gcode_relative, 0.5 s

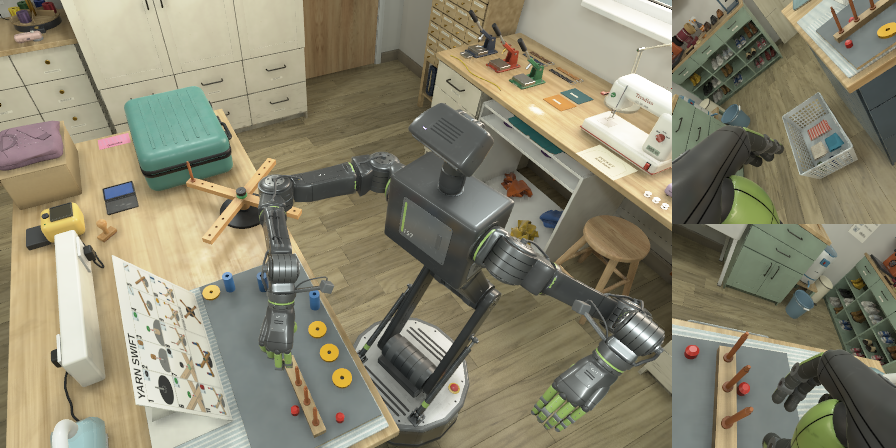R 559 -3 161, -1 0 -100, 74 67 -1, 28, tips 15 25 124, 24 68 125, 6 69 125, -10 40 66, -21 39 59. L 202 476 204, 0 1 -100, -98 17 0, 96, tips 15 12 123, 21 -106 124, 4 -106 125, -13 -107 122, -28 -104 102. Base. Camera 814 460 1150, -46 -52 -72, -75 66 0

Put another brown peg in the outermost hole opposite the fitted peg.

T1 G91 G1 X3.9 Y18.5 Z-10.0 A0.1 B0.4 C2.6 S28.4
T2 G91 G1 X0.1 Y-0.5 Z0.2
